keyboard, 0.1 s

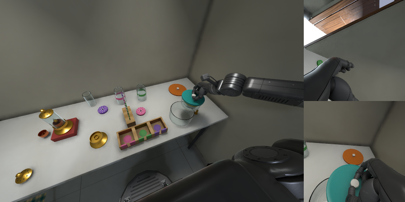R 244 419 425, -35 93 5, 14 1 99, 8, tips 20 30 108, 18 62 109, 6 45 62, -10 44 56, -22 42 51. L -584 165 -57, -11 -18 98, 97 -23 6, 96, tips 15 12 123, 21 -106 124, 4 -106 125, -13 -107 122, -28 -104 102. Base. Head -20 46. Camera 613, 0 73 68, 100 -1 0

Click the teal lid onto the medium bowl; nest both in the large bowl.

R> a4 f3 s1 x8
